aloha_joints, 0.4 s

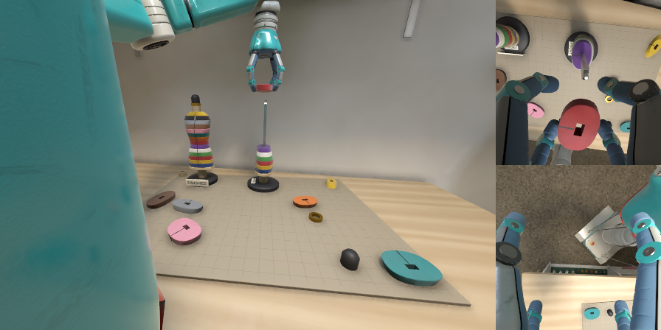R joints 138 63 -99 99 -35 113 148, 312 -222 439, -28 -20 -94, -9 98 -19, 126, tips 0 -73 123, 72 0 123, 0 72 123, -72 0 123. L joints 84 85 -59 85 -81 108 32, 459 477 323, 3 5 -100, 98 18 4, 59, tips 0 35 123, 35 0 123, 0 -37 123, -38 0 123. Torso joints 444. Base. Head 56 18. Camera 130 77 260, 54 78 -31, 82 -57 0
[1.475, 1.484, -1.030, 1.485, -1.415, 1.883, 0.550, 0.47, 0.000, 0.035, 0.123, 0.035, 0.000, 0.123, 0.000, -0.037, 0.123, -0.038, 0.000, 0.123, 2.415, 1.093, -1.734, 1.728, -0.616, 1.964, 2.575, 1.00, 0.000, -0.073, 0.123, 0.072, 0.000, 0.123, 0.000, 0.072, 0.123, -0.072, 0.000, 0.123, 0.444, 0.000, 0.000, 0.000, 0.969, 0.318]

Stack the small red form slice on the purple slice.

[1.488, 1.430, -1.050, 1.390, -1.460, 1.887, 0.665, 0.35, 0.000, 0.035, 0.123, 0.036, 0.000, 0.124, 0.000, -0.025, 0.120, -0.024, 0.000, 0.120, 2.415, 1.093, -1.734, 1.727, -0.616, 1.964, 2.574, 1.00, 0.000, -0.073, 0.123, 0.072, 0.000, 0.123, 0.000, 0.072, 0.123, -0.072, 0.000, 0.123, 0.444, 0.000, 0.000, 0.000, 0.967, 0.320]
